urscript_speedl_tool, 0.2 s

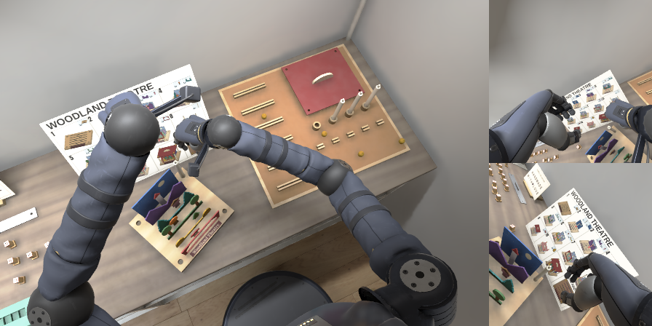R -143 884 358, 0 100 1, -87 -1 50, 23, tips 15 28 124, 24 66 125, 6 66 126, -10 40 66, -22 40 59. L -201 637 300, 0 100 0, 56 0 -83, 30, tips 15 -24 124, 21 -69 126, 4 -69 125, -12 -70 122, -27 -72 109. Base. Camera 1083, 0 94 33, 100 0 0

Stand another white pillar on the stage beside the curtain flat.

speedl(in_tool([-0.179, -0.140, -0.001, 0.00, 0.00, 0.00]), a=5) # right
rq_move(191) # right
set_thumb([0.000, 0.000, 0.000]) # right
set_index([0.000, 0.000, 0.000]) # right
set_middle([0.000, 0.000, 0.000]) # right
set_ring([0.000, 0.000, 0.000]) # right
set_little([0.000, 0.000, 0.000]) # right
speedl(in_tool([0.000, 0.000, 0.000, 0.00, 0.00, 0.00]), a=5) # left
rq_move(177) # left
set_thumb([0.000, 0.000, 0.000]) # left
set_index([0.000, 0.000, 0.000]) # left
set_middle([0.000, 0.000, 0.000]) # left
set_ring([0.000, 0.000, 0.000]) # left
set_little([0.000, 0.000, 0.000]) # left
set_base([0.000, 0.000, 0.00])
